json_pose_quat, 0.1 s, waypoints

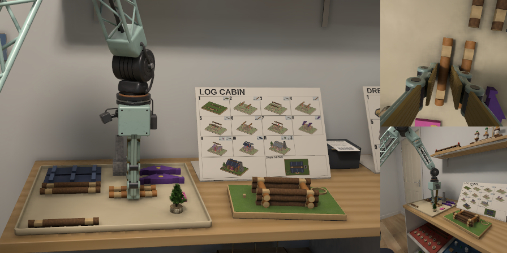R 590 -354 852, 0 0 -100, 100 -2 0, 26. Base. Camera -664 -278 1355, 95 -17 -25, -17 -98 3
{"arm": {"position": [0.590, -0.354, 0.852], "rotation": [0.001, -0.714, -0.700, -0.001], "gripper": 0.026}, "base": [0.000, 0.000, 0.000]}

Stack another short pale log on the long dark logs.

{"arm": {"rotation": [0.000, -0.714, -0.701, -0.002], "gripper": 0.010}}
